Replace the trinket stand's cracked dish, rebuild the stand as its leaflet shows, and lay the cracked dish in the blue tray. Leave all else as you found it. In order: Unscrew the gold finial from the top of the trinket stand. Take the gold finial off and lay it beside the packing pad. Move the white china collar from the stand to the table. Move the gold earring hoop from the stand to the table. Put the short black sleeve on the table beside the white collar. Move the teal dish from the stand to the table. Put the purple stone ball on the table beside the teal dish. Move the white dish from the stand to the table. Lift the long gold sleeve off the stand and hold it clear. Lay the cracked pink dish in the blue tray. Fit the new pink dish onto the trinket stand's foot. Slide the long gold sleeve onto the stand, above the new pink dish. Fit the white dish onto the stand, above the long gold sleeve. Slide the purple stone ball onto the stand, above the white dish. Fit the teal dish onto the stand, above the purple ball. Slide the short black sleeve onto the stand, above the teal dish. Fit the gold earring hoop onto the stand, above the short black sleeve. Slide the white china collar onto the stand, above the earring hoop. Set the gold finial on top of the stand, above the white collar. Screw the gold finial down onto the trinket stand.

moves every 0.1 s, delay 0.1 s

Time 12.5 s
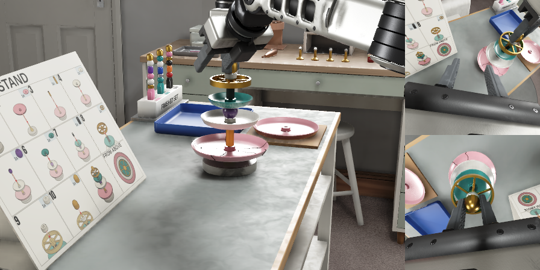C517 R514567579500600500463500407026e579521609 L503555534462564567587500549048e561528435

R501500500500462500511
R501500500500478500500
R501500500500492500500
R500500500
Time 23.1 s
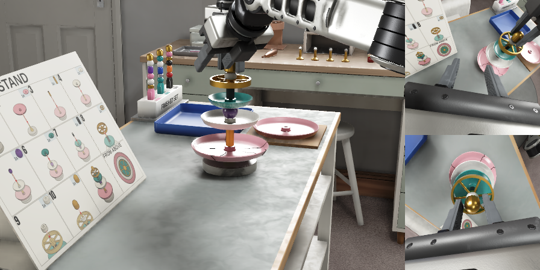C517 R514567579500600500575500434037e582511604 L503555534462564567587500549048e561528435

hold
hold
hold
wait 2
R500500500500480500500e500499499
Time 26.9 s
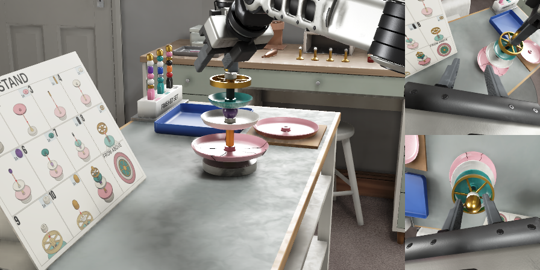C517 R514566579500600500513500401038e578525610 L503555534462564567587500549048e561528435

R500500500500538500500
R500500499500549500500e502494499
R500500500500553500500
R500500500500554500500
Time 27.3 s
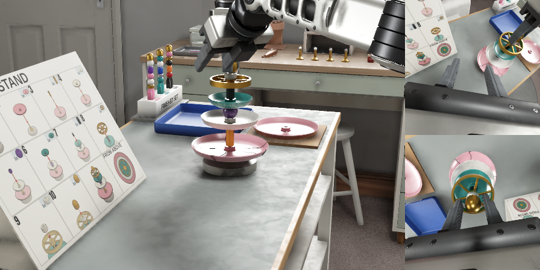C517 R514566579500600500457500410038e579524610 L503555534462564567587500549048e561528435

R500500500500555500500
R500500500500555500500
R500500500500555500500
R500500500499555500500
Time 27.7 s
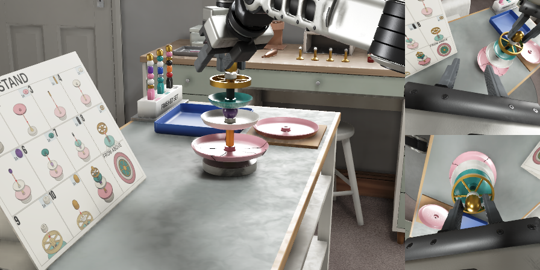C517 R514566579500600500405500469038e579522609 L503555534462564567587500549048e561528435

R500500500500555501500e503493499
R500500501500555500500
R500499500500555500500
R500500500500555500500
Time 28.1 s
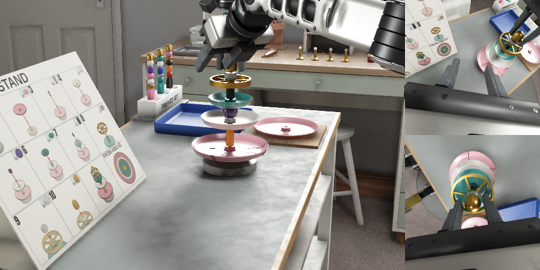C517 R514566579500600500413500549038e580520608 L503555534462564567587500549048e561528435

R500500500500555500500
R500500500500555500500
R500500500500555500500
R500500500500555500500e502492497
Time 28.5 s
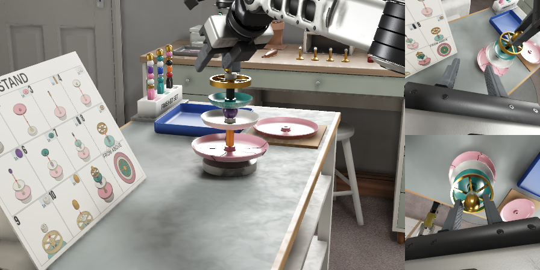C517 R514566579500600500476500597038e580519608 L503555534462564567587500549048e561528435

R500500499500555500500
R500500499500555500500
R500500500500555500500
R500499501500555500500
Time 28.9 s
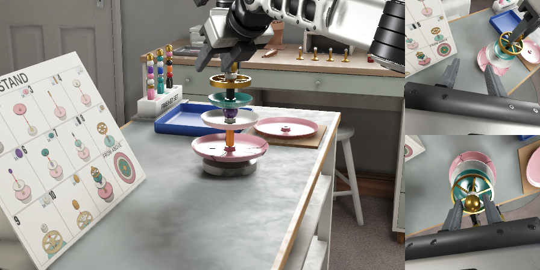C517 R514566579500600500555500584038e581516607 L503555534462564567587500549048e561528435

R500500500500555500500
R500500500500555500500
R500500500500555500500
R500500500500555500500
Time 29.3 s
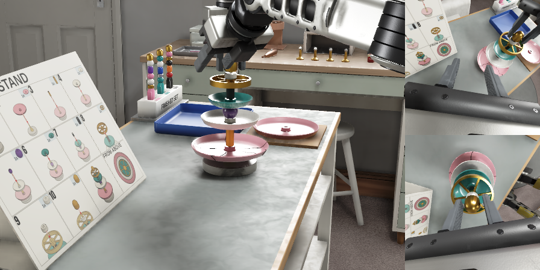C517 R514566579500600500599500517038e581514606 L503555534462564567587500549048e561528435

R500500500500554500500e503492494
R500500500500548500500
R501500500500539500500
R500500500500523500500
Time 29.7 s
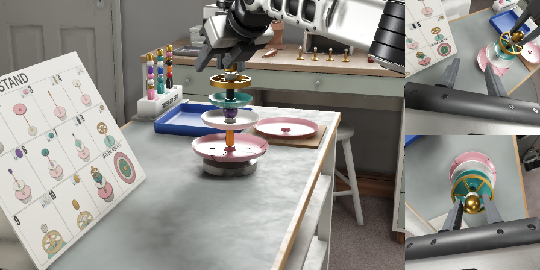C517 R514566579500600500584500445038e582511604 L503555534462564567587500549048e561528435

R500500500500508500500
hold
R500500500500500500484
hold
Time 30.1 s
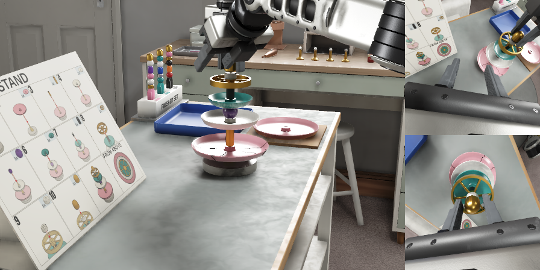C517 R514566579500600500575500434035e582510603 L503555534462564567587500549048e561528435

hold
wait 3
R500500500500480500500
R500500500500460500500
R500500500500451500500
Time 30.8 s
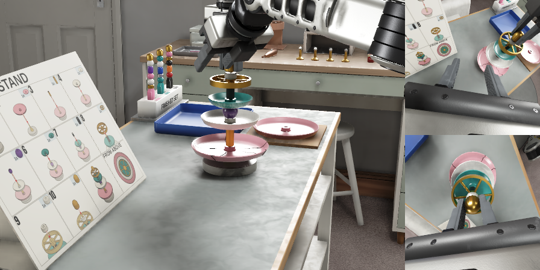C517 R514566579500600500582500443027e582511603 L503555534462564567587500549048e561528435

R500500500500447500500
R501500500500445500500
R501500499500445500500
R501500499500445500500
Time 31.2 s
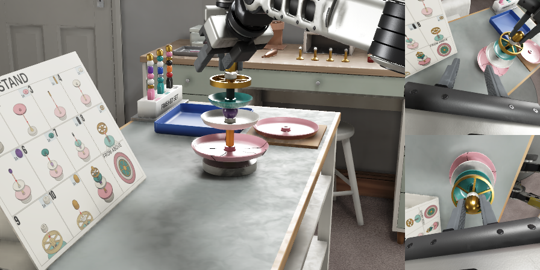C517 R514566579500600500599500517027e581514606 L503555534462564567587500549048e561528435

R501500500500445500500
R501500500500445500500e499503502
R501500500500445500500
R501500500500445500500
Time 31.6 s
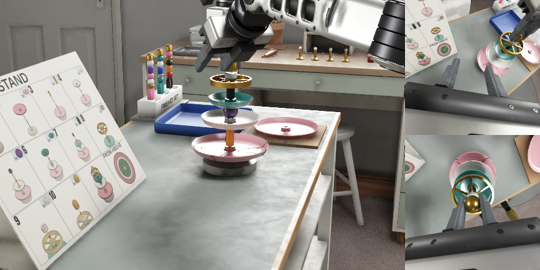C517 R514566579499600500555500583027e581516607 L503555534462564567587500549048e561528435

R501500500500445500500
R501500500501445500500
R501500500501445500500
R501500501501445499500
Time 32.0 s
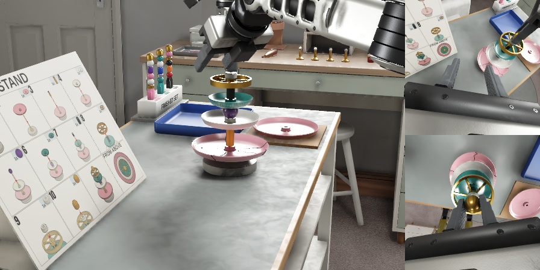C517 R514566579499600500477500597027e580518608 L503555534462564567587500549048e561528435

R501500501501445500500
R501500501500445500500
R501500501500445500500e499501501
R501500501501445500500
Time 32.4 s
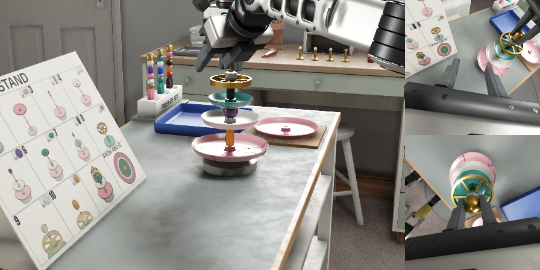C517 R514566579500600500413500549027e579521609 L503555534462564567587500549048e561528435

R501500501501445500500
R500500502500445500500
R500500502500445500500
R500500502500445500500
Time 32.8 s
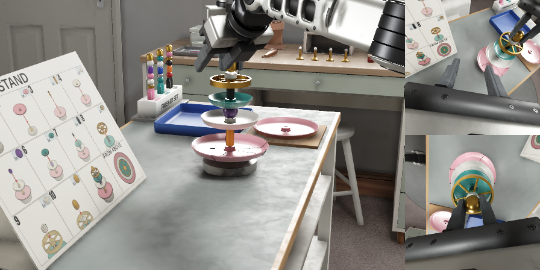C517 R514566579500600500405500470027e579522609 L503555534462564567587500549048e561528435

R500500501500445500500
R500500501500446500500
R500500501500447500500
R500500501500452500500
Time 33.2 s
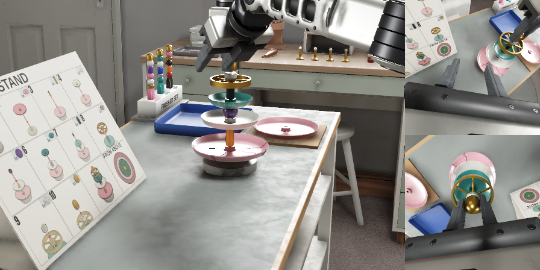C517 R514566579500600500457500410027e578524609 L503555534462564567587500549048e561528435

R500500501500460500511
R500500501500476500500
hold
hold
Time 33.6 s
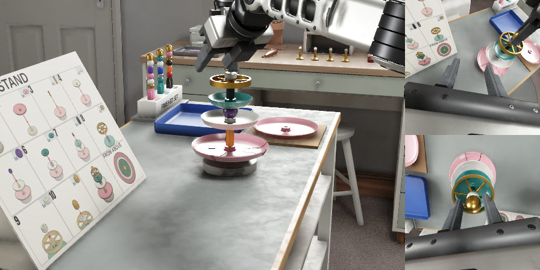C517 R514566579500600500512500401038e578525610 L503555534462564567587500549048e561528435

R500500499500503500500e501496499
R500500499500520500500
R500499500500538500500
R500500500500548500500
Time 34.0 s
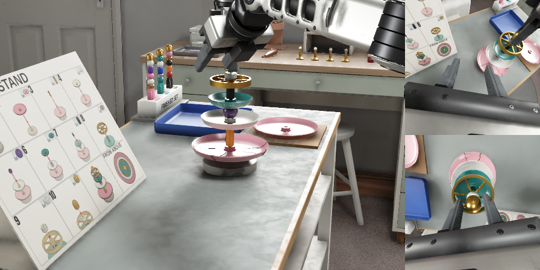C517 R514566579500600500501500400038e578524610 L503555534462564567587500549048e561528435

R500500500500553500500
R500500500500555500500
R500500500500555500500
R500500500500555500500
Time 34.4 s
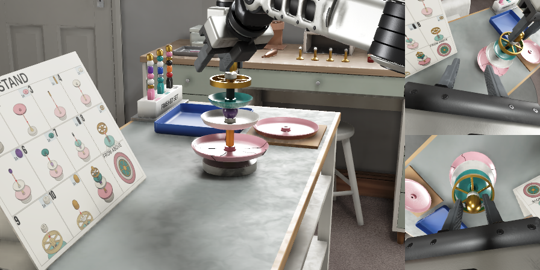C517 R514566579500600500432500427038e579523609 L503555534462564567587500549048e561528435

R500500500500555500500e502493498
R500500500500555500500
R500499500500555500500
R500500500500555500500
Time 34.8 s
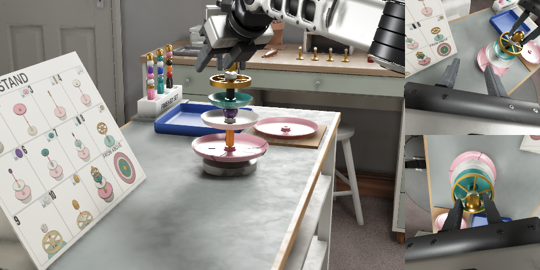C517 R514566579500600500400500500038e579521609 L503555534462564567587500549048e561528435

R499500500500555500500
R500500500500555500500
R500500500500555500500
R500500500500555500500
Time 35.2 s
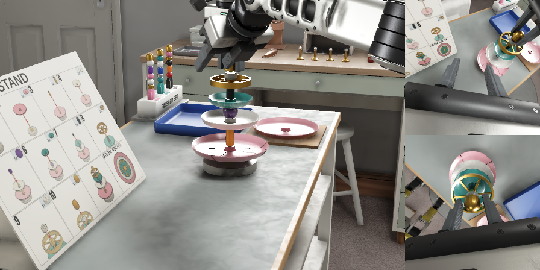C517 R514566579500600500432500573038e580519608 L503555534462564567587500549048e561528435

R500500500500555500500
R500500500500555500500e503492498
R500500500500555500500
R500500500500555500500
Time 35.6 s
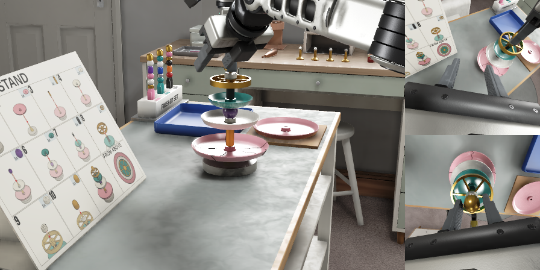C517 R514566579500600500507500600038e580517608 L503555534462564567587500549048e561528435

R500500500500555500500
R500499500500555500500
R500500500500555500500
R500500500500555500500
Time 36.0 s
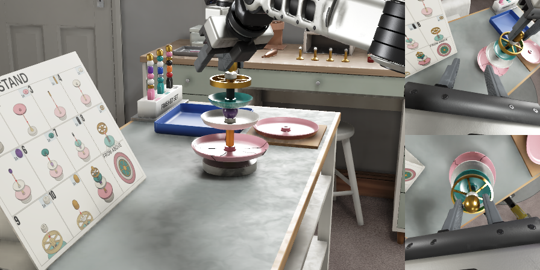C517 R514566579500600500578500562038e581515607 L503555534462564567587500549048e561528435

R500500500500555500500
R500500500500555500500e502492494
R500500500500554500500
R500500500500548500500
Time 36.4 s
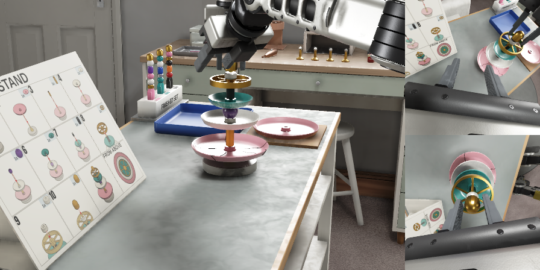C517 R514566579500600500599500485038e582512605 L503555534462564567587500549048e561528435

R500500500500539500500
R500500500500523500500
hold
R500500500500501500500
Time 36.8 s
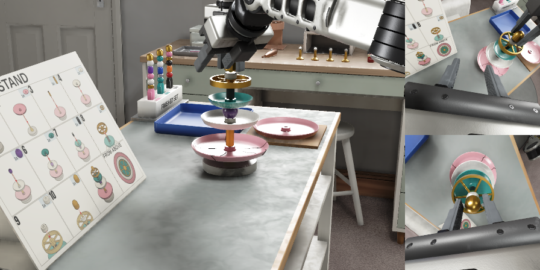C517 R514566579500600500576500435038e582511603 L503555534462564567587500549048e561528435

R500500500500500500484
hold
hold
hold
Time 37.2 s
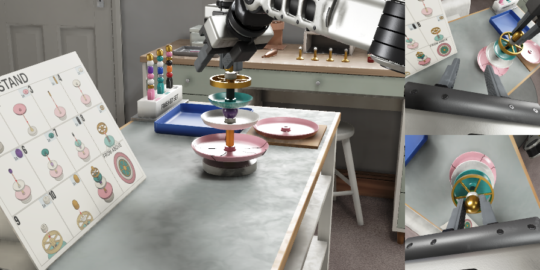C517 R514566579500600500575500434026e582511603 L503555534462564567587500549048e561528435

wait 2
R500500500500481500500
R500500500500461500500
R500500500500450500500
R500500500500447500500
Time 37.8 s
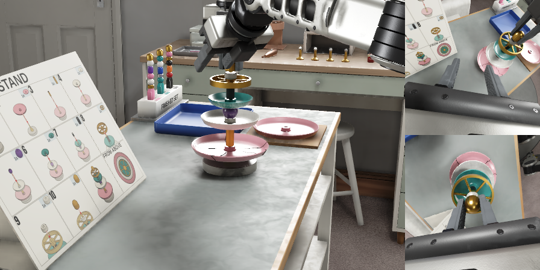C517 R514566579500600500590500457026e582511604 L503555534462564567587500549048e561528435

R501500500500445500500
R501500500500445500500
R501500500500445500500
R501500500500445500500
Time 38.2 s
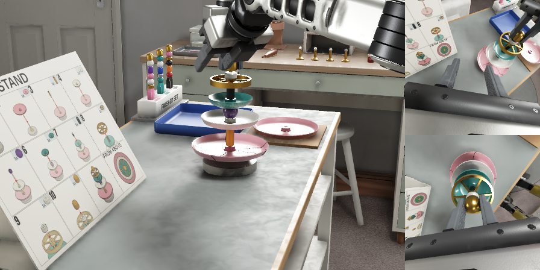C517 R514566579500600500593501536026e581514606 L503555534462564567587500549048e561528435

R501500500500445500500e498503501
R501500500501445500500
R501500500501445500500
R501500500500445499500
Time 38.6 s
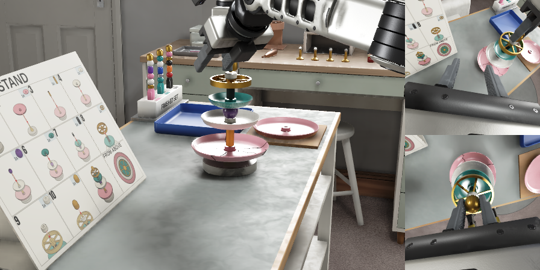C517 R514566579499600500538500593026e581516607 L503555534462564567587500549048e561528435

R501500500500445499500
R501500501501444500500
R501500501500444500500
R501500501500445500500
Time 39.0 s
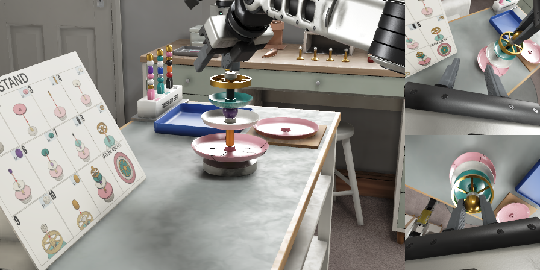C517 R514566579500600500448500586026e580519608 L503555534462564567587500549048e561528435

R501500501501445500500
R501500501501445500500e500501501
R501500501500445500500
R501500501500445500500
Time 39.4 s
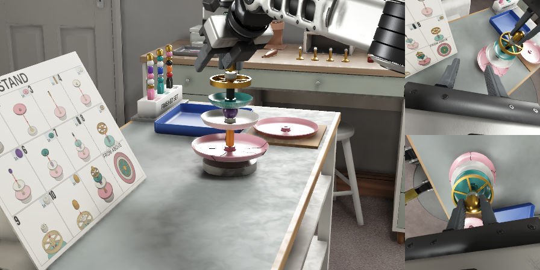C517 R514566579500600500405500531026e579521609 L503555534462564567587500549048e561528435

R501500502501445500500
R501500502501445500500
R500500501500445500500
R500500501500445500500
